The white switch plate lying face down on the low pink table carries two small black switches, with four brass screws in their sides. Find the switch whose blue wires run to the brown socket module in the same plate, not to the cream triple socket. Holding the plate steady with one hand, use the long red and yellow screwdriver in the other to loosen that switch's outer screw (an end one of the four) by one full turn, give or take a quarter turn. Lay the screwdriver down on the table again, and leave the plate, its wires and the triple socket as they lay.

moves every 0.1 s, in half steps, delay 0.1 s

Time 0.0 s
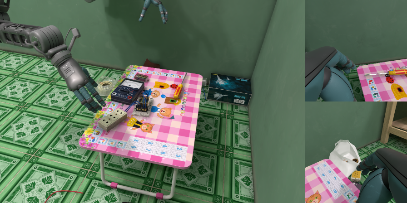C538 R456614406549585519535501406096t515488623i521606624m504606625r487607622e349580471 L499598540493585448401500514096t515512623i521394624m504394625r487393622e410586621

hold
B505500496
B516500487
B531500476
B545501465
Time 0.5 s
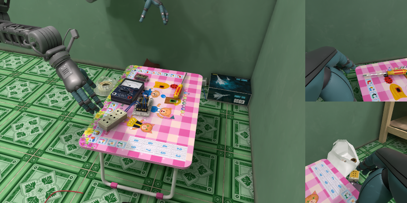C538 R455614404549585518533501406096t515488623i521606624m504606625r487607622e350580471 L501598537491585448401500517096t515512623i521394624m504394625r487393622e413586620

B555502458
B558504455
B554505457
B546506463
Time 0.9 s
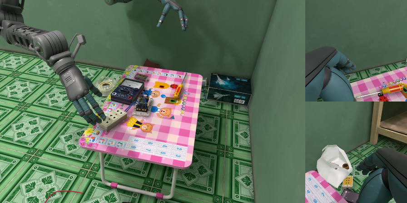C538 R462613389552585512521501402096t515488623i521606624m504606625r487607622e362580470 L524597516485585450404501529096t515512623i521394624m504394625r487393622e442586611

B531505473
B512502485
hold
hold
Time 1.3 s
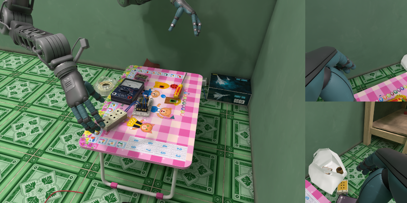C538 R462613383553585508514501401096t515488623i521606624m504606625r487607622e369580470 L533597505482585451406501535096t515512623i521394624m504394625r487393622e461586604

hold
hold
hold
hold
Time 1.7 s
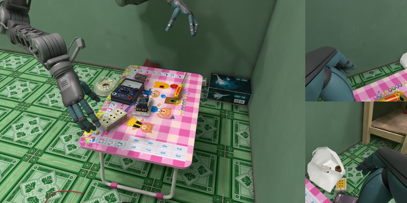C538 R461614384552585508515501401096t515488623i521606624m504606625r487607622e369580470 L532598506482585451406500535096t515512623i521394624m504394625r487393622e460586605

hold
hold
hold
hold
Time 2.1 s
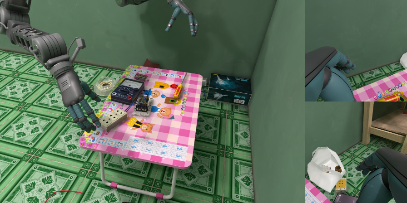C538 R460614384552585508514501401096t515488623i521606624m504606625r487607622e369580470 L530598507482585451406500535096t515512623i521394624m504394625r487393622e461586605

hold
Rr500499500
Ri501500500m501500500r500480501
Ri502500500m502500500r501448487
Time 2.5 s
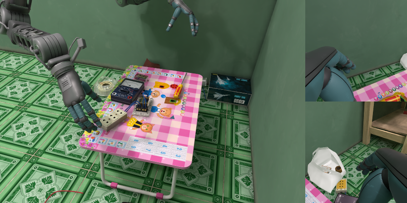C538 R460614384552585508514501401096t515488623i521606624m504606625r487605622e369580470 L531598506482585451406500535096t515512623i521394624m504394625r487393622e461586605

Ri502500500r502437457
Rr502458447
Rr502486461
Rr501499486
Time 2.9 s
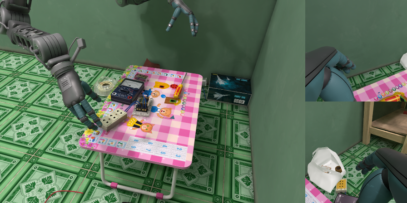C538 R460614384552585508514501401096t515488623i523606624m506606625r489540576e369580470 L531598506482585451406500535096t515512623i521394624m504394625r487393622e461586605

Rr500500495
R501500502t500505501i501493501m500494500r500500497
R507500509498498501500t500512501i501485501m500488500
R516500519499494502500t500512501i500486501m500488500
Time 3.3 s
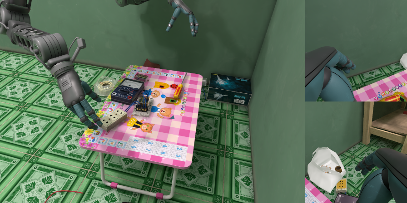C538 R461614385552585508515500401091t515493624i524597626m506600625r490540566e369580471 L531598506482585451406500535096t515512623i521394624m504394625r487393622e461586605

R530500533497486505500t500513500i500489500m500488500
R543498548494480508500t500512500i500489500m500488500
R558500565492476508500t500513500i500489500m500488500
R567500577491472511500t500511500i500495500m501489500
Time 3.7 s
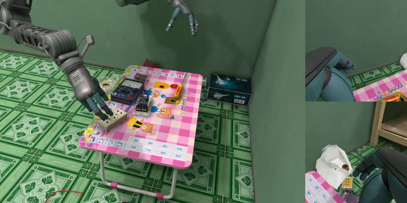C538 R469614394546588511528498404059t515509624i524582626m506585625r490540566e370581471 L531598506482585451406500535096t515512623i521394624m504394625r487393622e461586605

R574502587491470511500t500512499i499496499m500495499r500500499
R577504591489468511500t500502500i500497500m500496500r500501500
R580504592489466511500t501509499i500493499m500494499r500500499
R578506593491466513500t502524495i499485498m500486497r500500497
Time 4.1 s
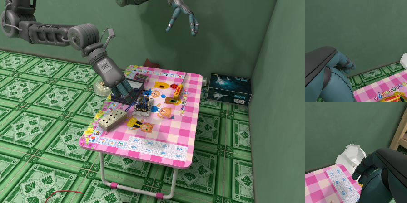C538 R482614411537592513547494412046t515518624i523578625m506578625r490540566e373582471 L531598506482585451406500535096t515512623i521394624m504394625r487393622e461586605

R579510590491466513500t500498500i500501500m500500501r500500501
R580512592489466513500m500505501r500500501
R580514592489466513500i501508501r500500502
R578516593491466511500
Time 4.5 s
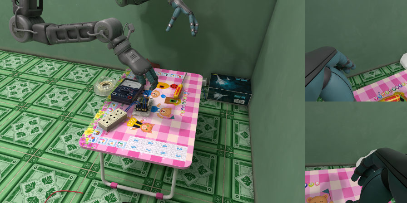C538 R498617431524596513568493427042t515520624i523576625m506576625r490540566e382584469 L531598506482585451406500535096t515512623i521394624m504394625r487393622e461586605

R578518593491466511500e562508483
R578522593491466511500e566502469
R577526589491468513500e569498466
R571532584491470511500e573496478
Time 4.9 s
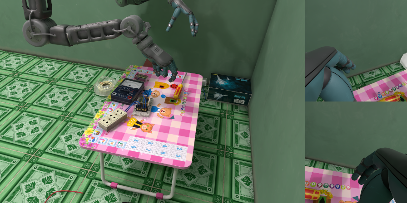C538 R514621451513599511584495446046t515516624i524577625m506578625r490540566e395586466 L531598507482585451406500535096t515512623i521394624m504394625r487393622e461586605

R565538577493472510500e570494476
R557544571494474508500e566488469
R544546552495482505500e554486470
R528546534495488505500e539492489
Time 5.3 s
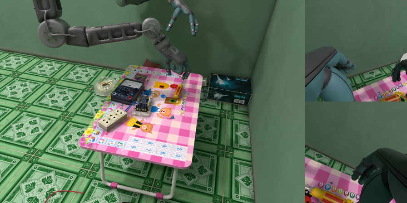C538 R528631467503600506594499465046t515516624i524577625m506578625r490540566e413584459 L531598507482585451406500535096t515512623i521394624m504394625r487393622e461586605

R513538517499492502500
R505526509
R501514502
hold
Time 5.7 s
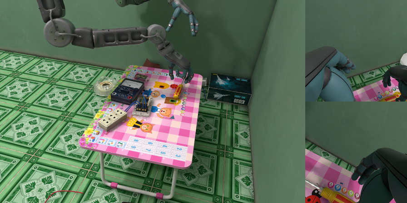C538 R530637470502600505595500469046t515516624i524577625m506578625r490540566e416584459 L531598507482585451406500535096t515512623i521394624m504394625r487393622e461586605

hold
hold
R502506499e503498495
R502514499e505494488
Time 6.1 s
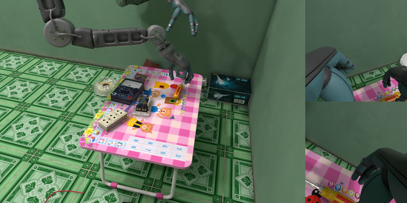C538 R530637470502600505595500469046t515516624i524577625m506578625r490540566e416584459 L531598506482585451406500535096t515512623i521394624m504394625r487393622e461586605

R504524499e510492483
R504532499e509496489
R504538499e508500500
R504538499
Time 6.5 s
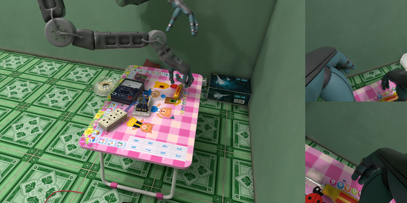C538 R531644469502600505595500468046t515516624i524577625m506578625r490540566e418583457 L531598506482585451406500535096t515512623i521394624m504394625r487393622e461586605

R504538501
R504538501
R504536499
R501534498
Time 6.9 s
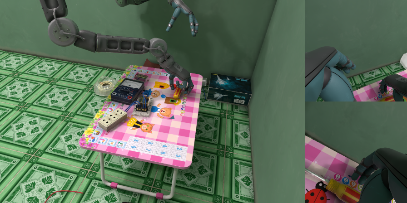C538 R531651469502600505595500468046t515516624i524577625m506578625r490540566e420583458 L531598507482585451406500535096t515512623i521394624m504394625r487393622e461586605

R502526499
R500518500
Rm500501501
Rt501504500
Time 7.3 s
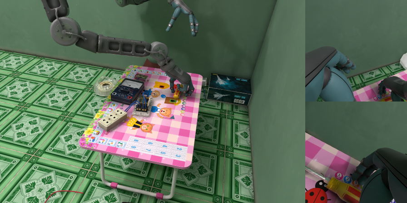C538 R533654469502600505595500469048t514513624i524577625m506576624r490540566e421582459 L531598506482585451406500535096t515512623i521394624m504394625r487393622e461586605

Rt501505501m500503502
hold
R492518500498500499500t501507500i500498500m500500501
R490512503495500489500t501512499i499495500m500497500r500500497
R488506503492502479500t501516498i499494499m500495499
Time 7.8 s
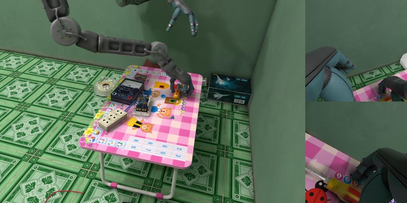C538 R533653469503600505595499469048t514513624i524576625m506575625r490540566e421582459 L531598506482585451406500535096t515512623i521394624m504394625r487393622e461586605

R486500502490502472500t501503500i500502500m500502500r500500501
R490496503490500472500
R496498501493500481500t500493501m500505501r500500502
R498500501t500493501
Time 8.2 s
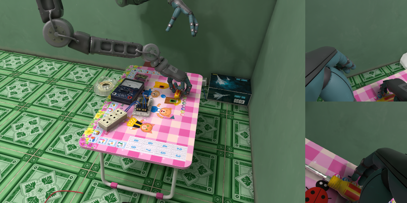C538 R531652469520598499593481469040t515521624i523576625m506576625r490540566e413585462 L531598507482585451406500535096t515512623i521394624m504394625r487393622e461586605

Rt500493501
Rt499493501
Rt499503500i500496500m500495500
hold
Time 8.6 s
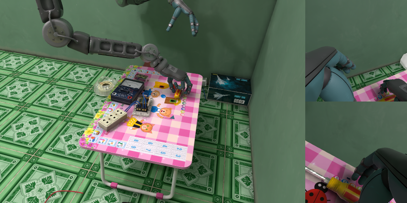C538 R532652469521598498593479469044t515518625i524577625m506577625r490540566e412585463 L531598506482585451406500535096t515512623i521394624m504394625r487393622e461586605

Rt500505500i500495500m500495500
Rt500504500i500496500m500495500
Rt500504500i500496500m500495500
Rt500504500i500496500m500495500
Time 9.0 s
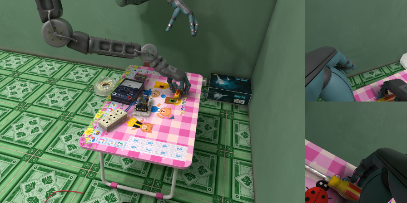C538 R531652470521598498593479469033t515523624i524571625m506570625r490540566e412585463 L531598506482585451406500535096t515512623i521394624m504394625r487393622e461586605

Rt500504500i500496500m500495500
Rt500504500i500496500m500495500
Rt499504500i500496500m500497500
Rt499499500i500496500m500500499
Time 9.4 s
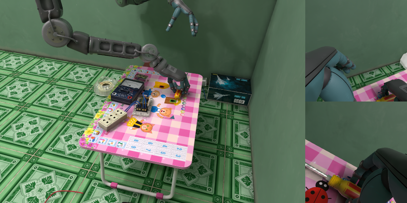C538 R531652469521598498593479469025t516526625i524566625m506565626r490540566e412585463 L531598506482585451406500535096t515512623i521394624m504394625r487393622e461586605

Rt500506498i500498499m500496498
Rt501519494i499493497m500490496r500500498
Rt503531489i498488496m500485494r500500497
Rt503532488i498486496m499484494r500500497
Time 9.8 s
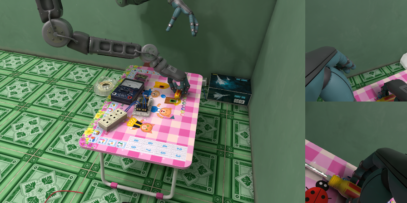C538 R531652469521598498593479469022t516527624i524565625m506564625r490540565e412585463 L531598506482585451406500535096t515512623i521394624m504394625r487393622e461586605

Ri498486496r500500497
Rm499484493r500500497
Ri498486495r500500497
Rr500500497
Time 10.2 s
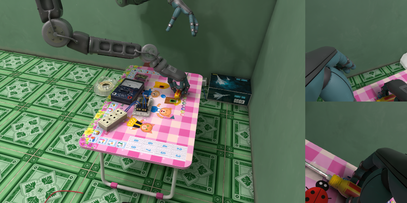C538 R531652469521598498593479469021t516528624i523564625m506564625r490540561e412585463 L531598506482585451406500535096t515512623i521394624m504394625r487393622e461586605

hold
Rt502524492i499490497m499488495
Rt501508498i500497499m500496499r500500501
Rt500499500i500501500m500501500
Rt500497500i500503500m500503500
Rt500496500i500505500m500505500
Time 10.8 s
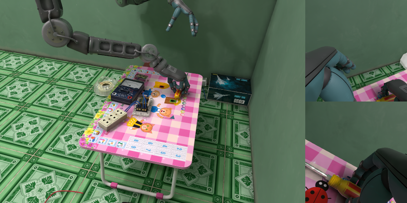C538 R531652469521598498593479469025t516526624i524566625m507566625r490540560e412585463 L531598506482585451406500535096t515512623i521394624m504394625r487393622e461586605

Rt499494500i500508500m500508500r500500503
Rt499494500i500505500m500506500r500500504
Rt499494500m500503500r500500505
hold
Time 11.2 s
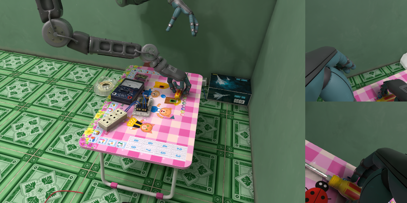C538 R531652469521598498593479469036t515522624i524573625m507573625r490540564e412585463 L531598506482585451406500535096t515512623i521394624m504394625r487393622e461586605

R500502500504500507500r500500502
R504500499507500517500
R507500496509500526500t499497501
R510498497511500532500t500500501
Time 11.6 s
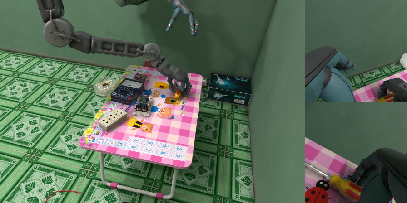C538 R531653469513599501594488468039t515519624i524573625m507573625r490540566e414585462 L531598506482585451406500535096t515512623i521394624m504394625r487393622e461586605

R510498497512502534500t500502500
R510498499512502534500t500503500
R506500500510500528500
R504500501508500521500
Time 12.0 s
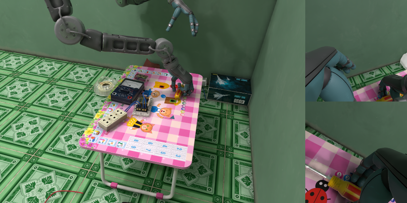C538 R532652469489599509594513467037t515520625i524573625m507573625r490540566e425581459 L531598506482585451406500535096t515512623i521394624m504394625r487393622e461586605

hold
R499500498501500504500
Rm499500500
Rt500505500i500496500m499495500
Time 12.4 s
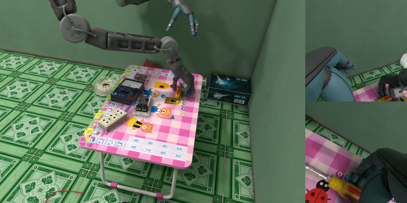C538 R532652469482598512592521468036t515521625i524573625m507572625r490540566e430580459 L531598506482585451406500535096t515512623i521394624m504394625r487393622e461586605

Rm500495500
Rt500506500m500495500
Rt500505500i500496501m500495500
Rt500505500m500495500
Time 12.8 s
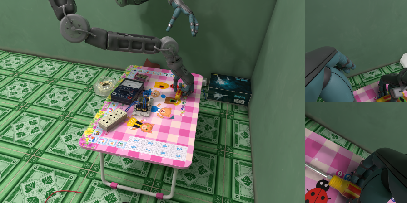C538 R532652469482598512592521468027t515526625i524569625m506567625r490540566e430580459 L531598506482585451406500535096t515512623i521394624m504394625r487393622e461586605

Rt500500499i500495500m500500499
Rt500500499i500493499m500501499
Rt501508498i500496499m500496499
Rt502520495i499493498m500491498r500501498
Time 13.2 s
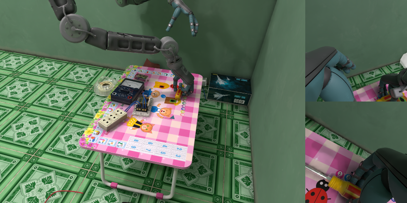C538 R532652469482598512592521468026t515525624i524564626m506567625r490540566e430580459 L531598506482585451406500535096t515512623i521394624m504394625r487393622e461586605

Rt503528491i498490496m499487496r500500497
Rt503528491i498487496m499487495r500500497
Rt503526491r500500497
Rr500500497
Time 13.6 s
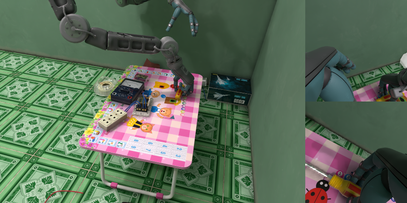C538 R532652469482598512592521468022t515529624i524565626m506565625r490540562e430580459 L531598506482585451406500535096t515512623i521394624m504394625r487393622e461586605

Rm500486494r500500497
Rr500500497
R500500500499500496500e494500493
R498496501497500490500r500501498e483504492
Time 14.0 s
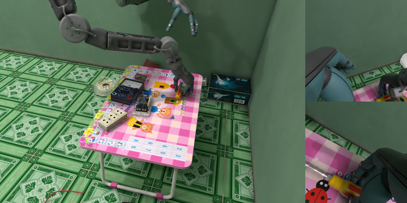C538 R532652469482598512592520468021t515529624i524565626m507565625r490541559e430580459 L531598506482585451406500535096t515512623i521394624m504394625r487393622e461586605

R496494501493500481500e467510495
R492494502488500472500
R490498503486500466500r500501499
R492498502486500466500
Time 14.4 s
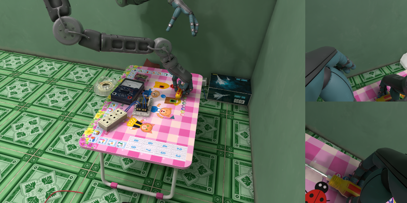C538 R532651469498600506594504467021t515529624i524565626m507565625r490541557e424581458 L531598506482585451406500535096t515512623i521394624m504394625r487393622e461586605

R494498502486500466500
R496500501486500466500r500501499
R494504502489500470500
R495504504492500477500
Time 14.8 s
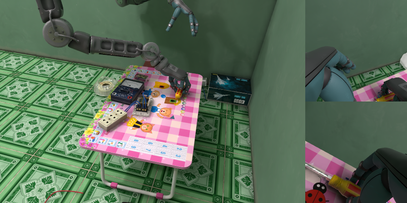C538 R532651469522597496592478468021t515529624i524565626m507565625r490543556e413585462 L531598506482585451406500535096t515512623i521394624m504394625r487393622e461586605

R497504503494500487500t501513496i499493498m499493497
R501502502498500494500t500501500i500499500m500499500
Rt500498500i500502500m500502500r500499501
Rt500496500i500505500m500504500
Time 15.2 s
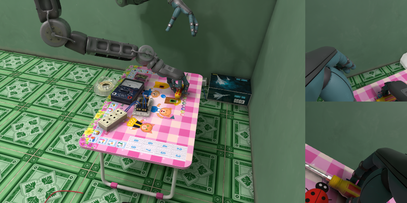C538 R532652470531595494590469469024t515527625i524566626m506566626r490543556e409586466 L531598507482585451406500535096t515512623i521394624m504394625r487393622e461586605

Rt500494500i500508500m500507500r500499503
Ri500506500m500505500r500499505
Rt500495500i500503500r500499505
Rr500499505
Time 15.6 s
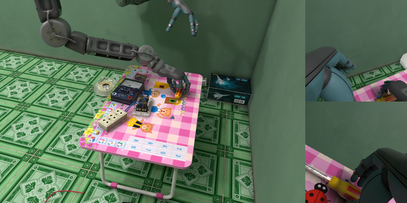C538 R532652469531595494590469469034t515523624i524573626m507572626r490541560e409586466 L531598506482585451406500535096t515512623i521394624m504394625r487393622e461586605

Rt500496500i500499500r500499505
hold
hold
R499502498502500506500
